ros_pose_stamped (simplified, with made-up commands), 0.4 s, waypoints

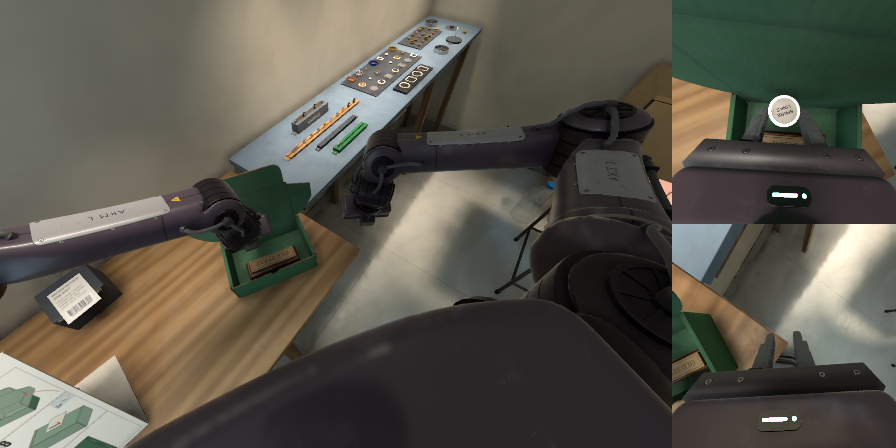R 470 -263 127, 32 -11 -94, -34 -94 0, 26. L 550 29 116, 53 0 -85, 1 -100 0, 45. Base. Camera 122 -31 696, 52 -23 -82, -41 -91 0
right_pose: {position: {x: 0.4695, y: -0.2629, z: 0.1267}, orientation: {x: 0.970, y: -0.171, z: 0.170, w: 0.028}}
right_gripper: {position: 0.0258}
left_pose: {position: {x: 0.5497, y: 0.0293, z: 0.1162}, orientation: {x: 0.961, y: 0.007, z: 0.276, w: 0.000}}
left_gripper: {position: 0.0451}
base: {forward: 0.0000, left: 0.0000, turn_left: 0.000}

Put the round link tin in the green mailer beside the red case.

right_pose: {position: {x: 0.5259, y: -0.2315, z: 0.1422}, orientation: {x: 0.970, y: 0.169, z: 0.172, w: -0.033}}
right_gripper: {position: 0.0292}
left_pose: {position: {x: 0.5469, y: 0.0309, z: 0.0438}, orientation: {x: 0.961, y: 0.007, z: 0.276, w: -0.001}}
left_gripper: {position: 0.0351}
base: {forward: 0.0003, left: 0.0002, turn_left: 0.000}
